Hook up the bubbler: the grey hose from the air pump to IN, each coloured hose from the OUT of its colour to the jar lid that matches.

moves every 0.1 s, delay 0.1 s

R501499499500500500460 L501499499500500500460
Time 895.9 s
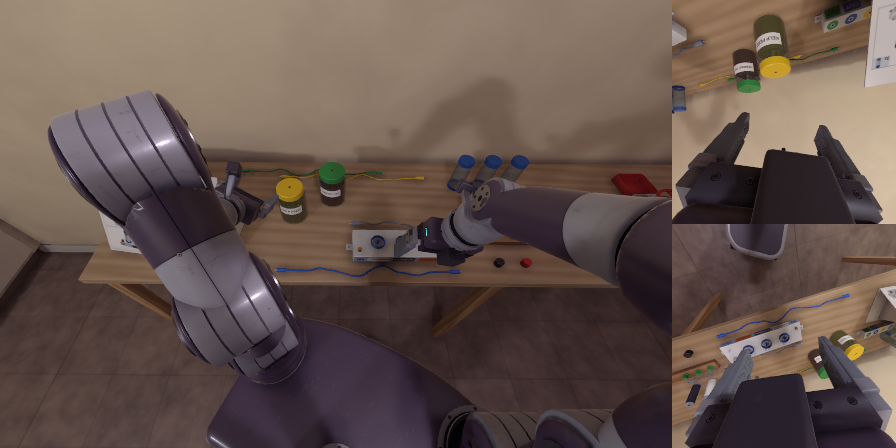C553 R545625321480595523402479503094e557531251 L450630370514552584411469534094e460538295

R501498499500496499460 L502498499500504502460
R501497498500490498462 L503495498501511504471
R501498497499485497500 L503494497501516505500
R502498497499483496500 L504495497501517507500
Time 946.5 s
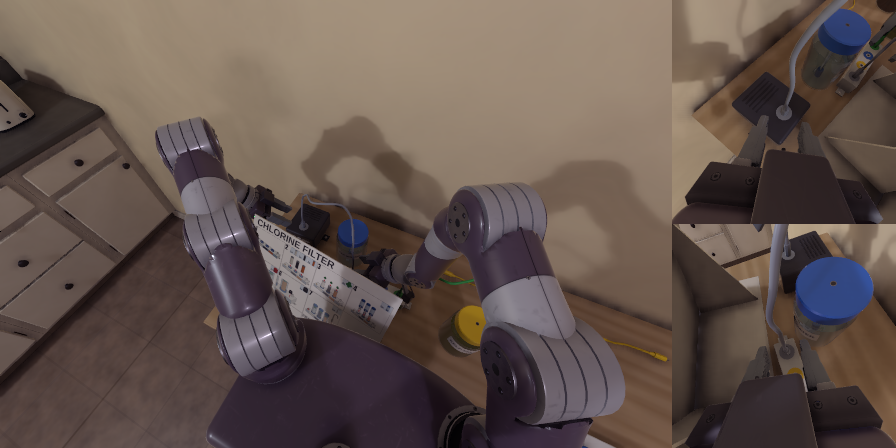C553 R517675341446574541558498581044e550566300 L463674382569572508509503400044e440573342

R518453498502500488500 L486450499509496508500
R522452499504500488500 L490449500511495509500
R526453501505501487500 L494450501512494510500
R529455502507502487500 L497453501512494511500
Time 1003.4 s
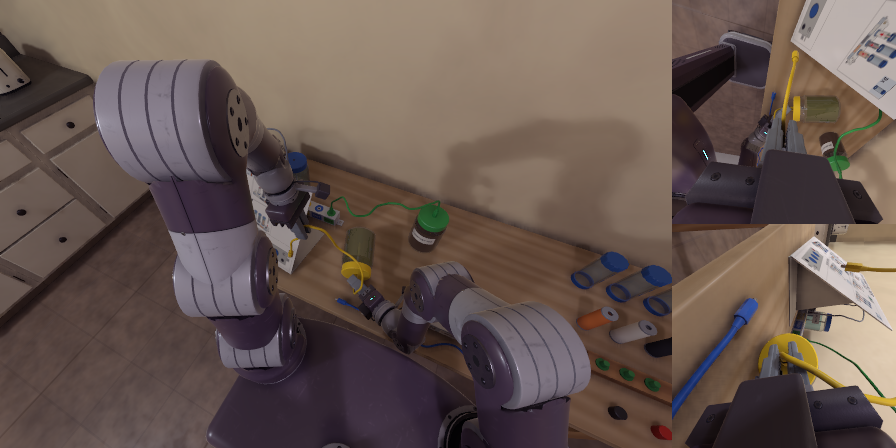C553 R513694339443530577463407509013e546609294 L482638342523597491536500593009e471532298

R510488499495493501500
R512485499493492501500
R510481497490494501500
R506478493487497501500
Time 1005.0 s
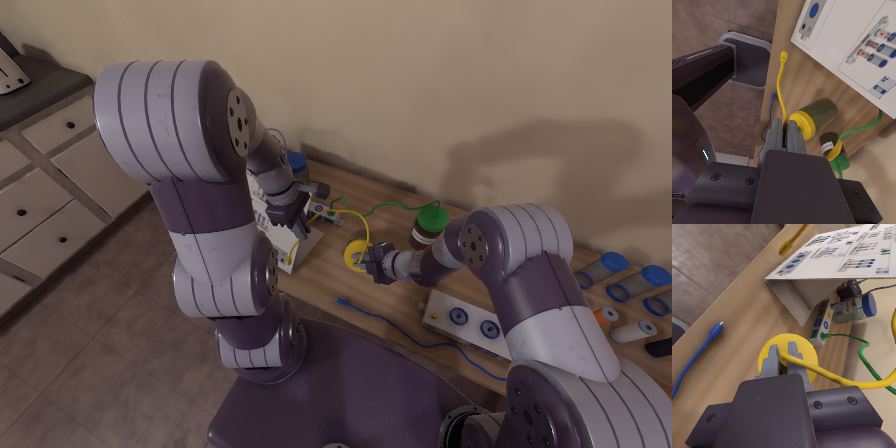C553 R515669344441567546480434572013e552567291 L482638342523597491536500593009e470532298

R500493506496504502500
R501495502
hold
hold
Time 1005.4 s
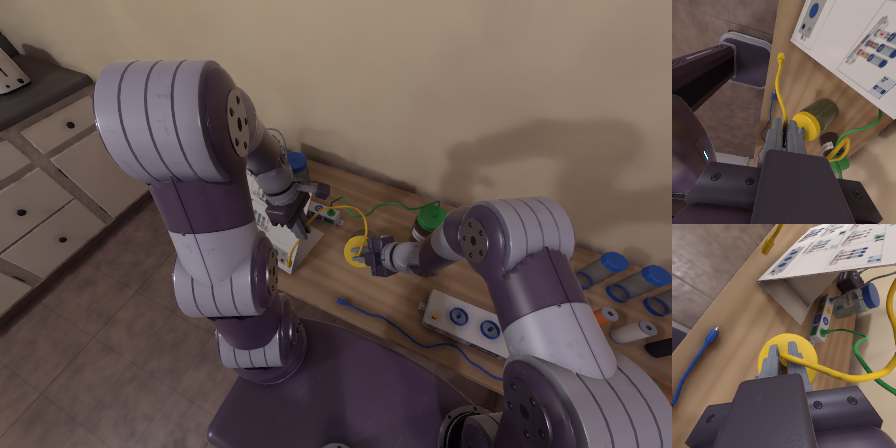C553 R515667346442568545485437577013e551565292 L482638342523597491536500593009e470532298

hold
hold
hold
hold
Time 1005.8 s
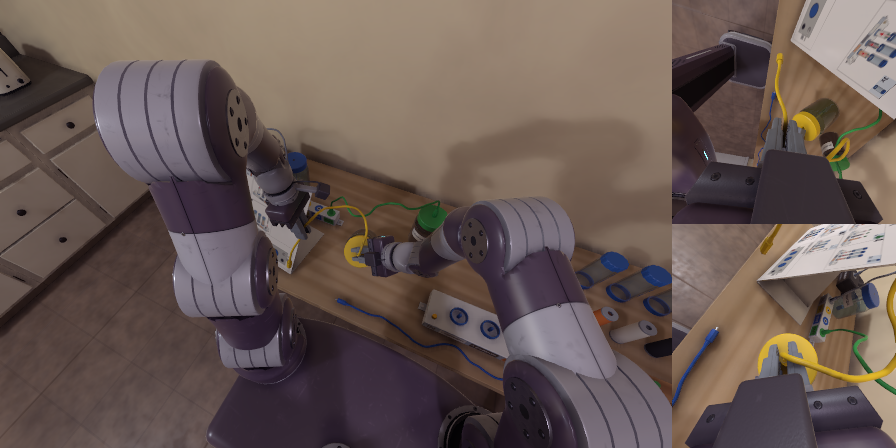C553 R515667346442568545485437576013e551565292 L482638342523597491536500593009e470532298

R501495502497502501500
R501493507494504502500
R502492512492506503500
R503491514491507504500
R504492515490507505500
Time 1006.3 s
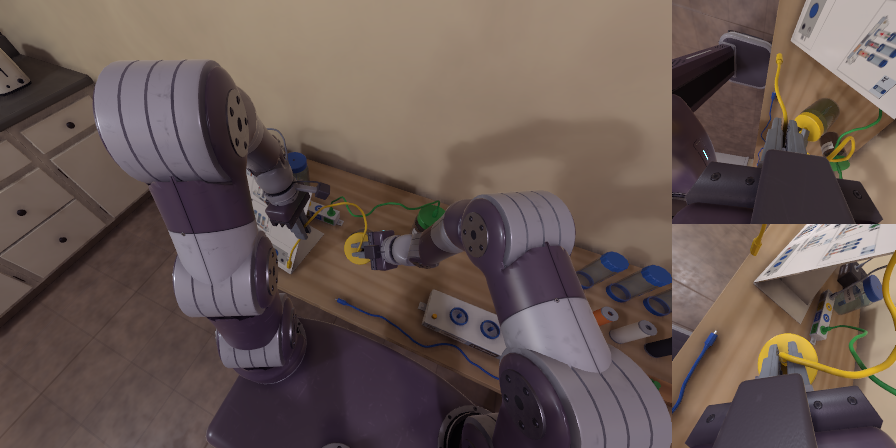C553 R515666350443570542491444582013e551564294 L482638342523597491536500593009e470532298

R505492516490507505500
R506493517490507505500
R507494517490508506500
R508495516490508506500
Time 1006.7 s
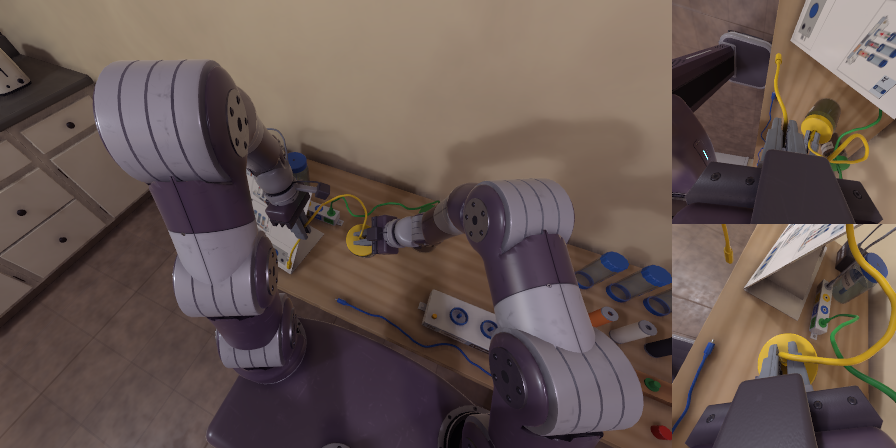C553 R517663357441573536503458591013e553563298 L482638342523597491536500593009e470532298

R509497515490508507500
R510498515490507507500
R510499514490507507500
R511500514490507507500
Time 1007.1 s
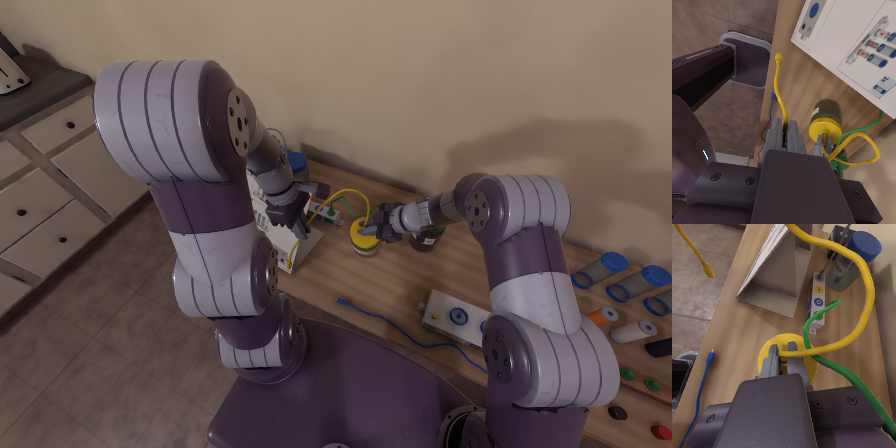C553 R520662364438572531516473595013e557566303 L482638342523597491536500593009e470532298

R511501512490507507500
R511502510491507506500
R509502508493506505500
R507502506494504505500
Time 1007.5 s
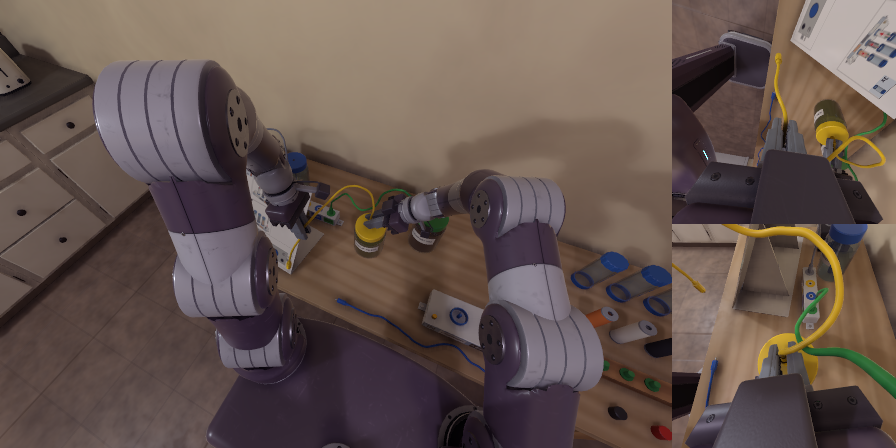C553 R525662370434570527528489596013e561572307 L482639342523597491536500593009e470532298

R506502503495503504500
R506502502496503503500
R504502501497503502500
R502502499
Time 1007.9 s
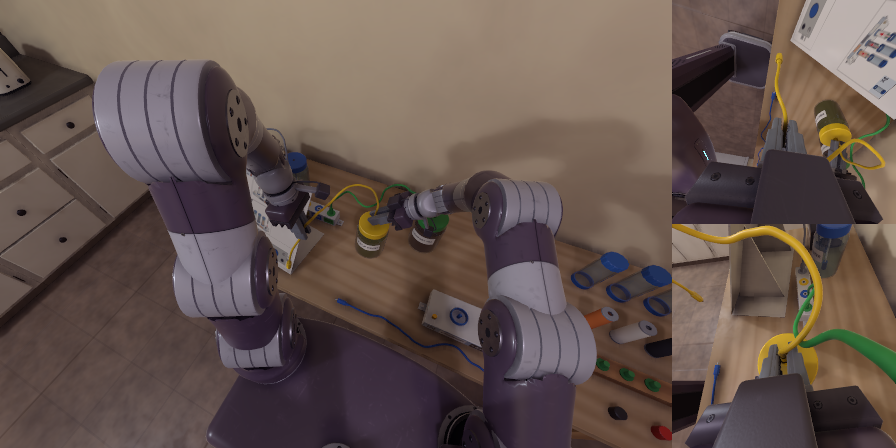C553 R528663373431567526533498594013e564575309 L482639341523597491536500593009e470532298

hold
R502502497499500500500
hold
hold
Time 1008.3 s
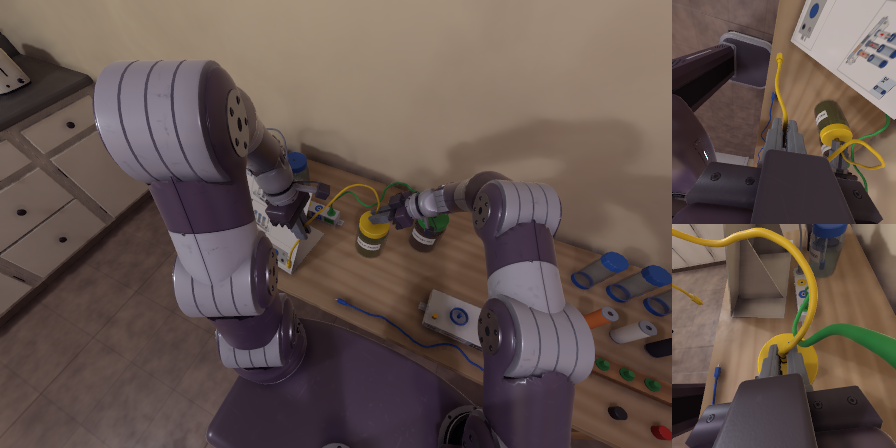C553 R529663374430567526534499594013e564576310 L482639342523597491536500593009e471532298

R500499497
R499499497499500499515
hold
hold
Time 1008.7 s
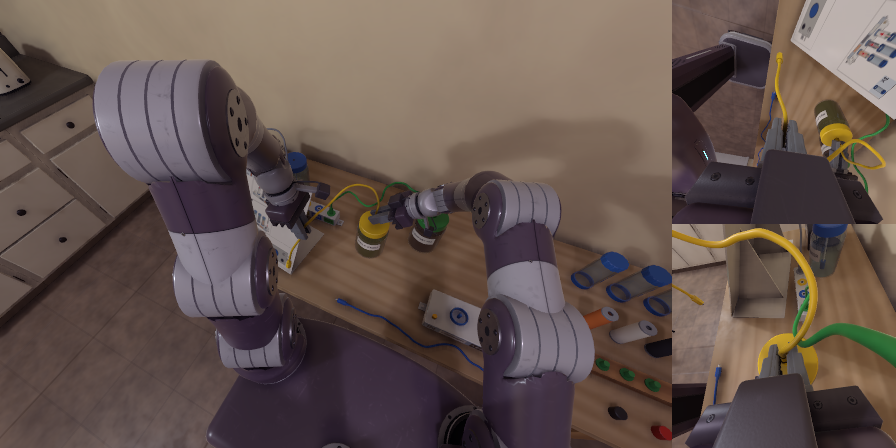C553 R528663374430567526534500594013e564576309 L482639341523597491536500593009e470532298

hold
hold
hold
R501498498
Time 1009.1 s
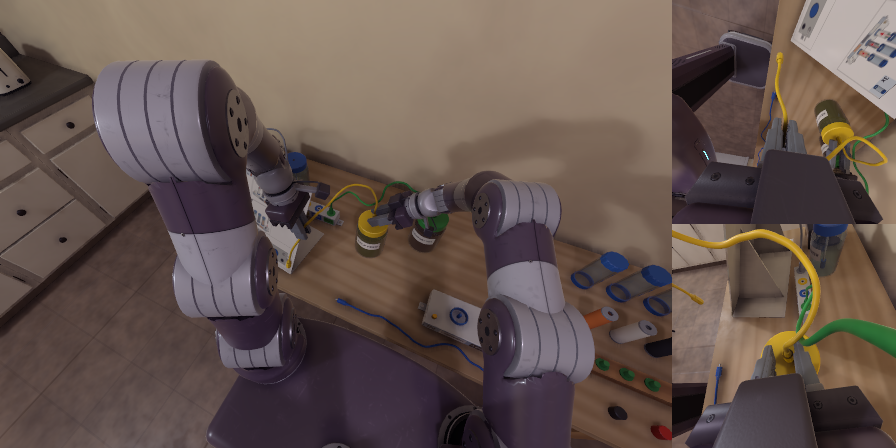C553 R528663374430567525534500594028e564576310 L482638342523597491536500593009e470532298

R507497497
R515495493
R521494486
R521494479
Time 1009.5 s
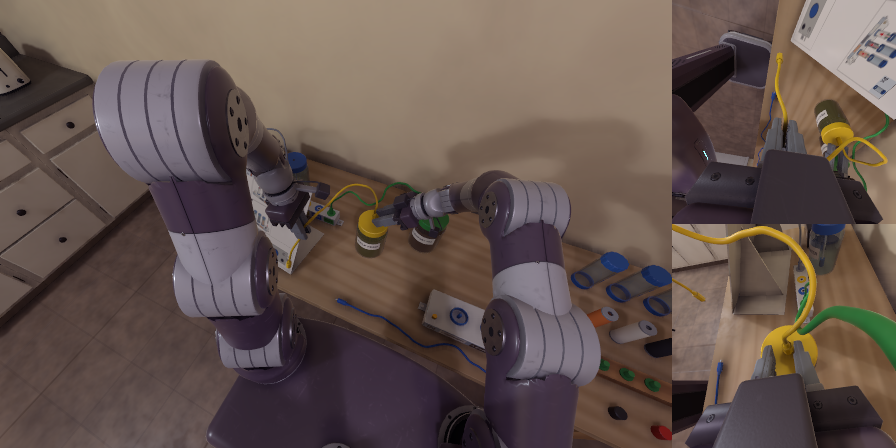C553 R532661372431567525535500594028e566575309 L482639342523597491536500593009e470532298

R513495468
R502497459
R491498457
R485500460
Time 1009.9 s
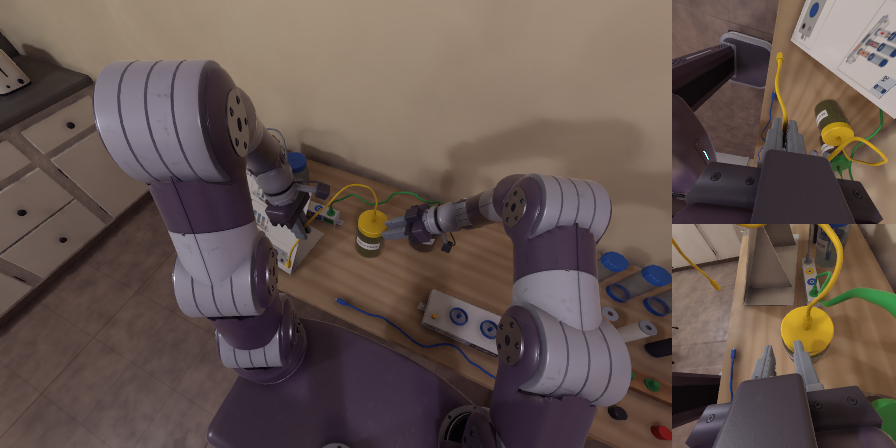C553 R536660358431567526535500594028e569567303 L482638342523597491536500593009e470532298

R483501466
R486501473
R492500484
hold
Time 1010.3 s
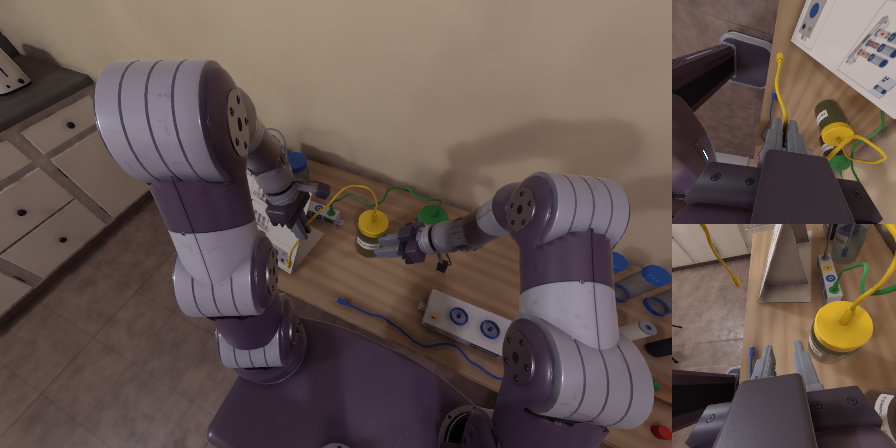C553 R530661346431567526535500594028e566562298 L482638342523597491536500593009e470532298

hold
hold
R487501488500499502516
R473503478500498504500
